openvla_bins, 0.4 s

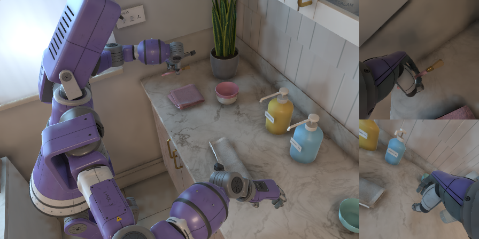R 260 251 912, 23 67 71, 94 -34 1, 36, tips 15 21 124, 21 72 125, 4 72 125, -13 73 121. L -20 -247 1582, 9 71 70, 37 63 -69, 0, tips 17 -35 106, 19 -56 108, 7 -45 63, -10 -43 56. Camera 983, -9 -71 -70

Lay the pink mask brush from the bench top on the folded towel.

128 128 128 128 128 128 97 128 128 128 128 128 128 128 128 128 128 128 128 134 138 112 129 136 136 0 128 128 128 128 128 128 128 128 128 128 128 128
